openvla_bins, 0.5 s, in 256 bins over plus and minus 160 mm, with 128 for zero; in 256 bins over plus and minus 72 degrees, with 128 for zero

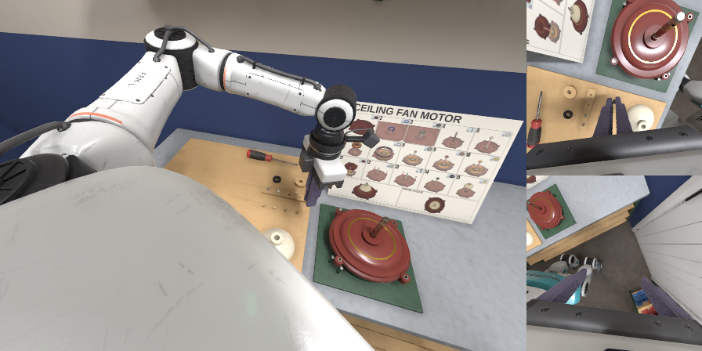R 401 235 -97, 0 70 72, 65 54 -53, 128. L 125 64 520, 0 70 72, 15 71 -69, 8. Base. Head 49 46. Camera 524, 0 -70 -72

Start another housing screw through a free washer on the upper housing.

128 128 128 128 128 128 255 147 156 100 128 104 103 1 128 128 128 128 128
